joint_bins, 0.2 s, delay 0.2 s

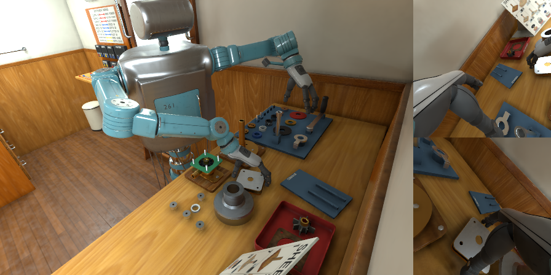R joints 96 4 -110 87 -129 46 -116, 510 104 864, 3 1 -100, 76 65 3, 96, tips 16 -12 123, 24 106 124, 7 106 125. L joints 121 86 -98 128 75 -73 44, 444 357 1052, 0 0 -100, -100 0 0, 96, tips 15 12 123, 24 -106 124, 6 -106 125. Torso joints 277. Base. Camera 959 -231 1397, -78 33 -54, 44 89 -9

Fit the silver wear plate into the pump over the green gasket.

127 128 128 128 127 128 128 235 128 136 130 128 124 129 127 124 128 128 128 128 128 128 128 128 255 128 128 128 128 128 128 128 128 128 128 128 128 128
